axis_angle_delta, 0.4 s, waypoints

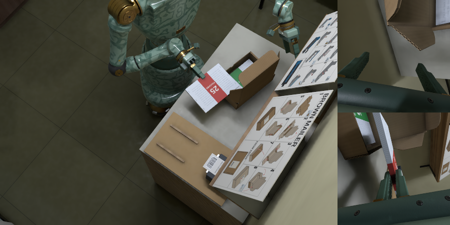R 425 -86 114, 99 6 -11, 11 0 99, 10. L 624 270 215, 69 -16 -70, -63 33 -70, 100. Base. Camera 1003 -632 1725, -31 18 -93, 61 79 -5

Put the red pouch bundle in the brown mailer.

right position: 0.8 13.7 0.6; rotation: -0.01 1.00 -0.05 4.5; gripper: 0.7
left position: 0.0 0.0 0.0
base: 0.0 0.0 0.0
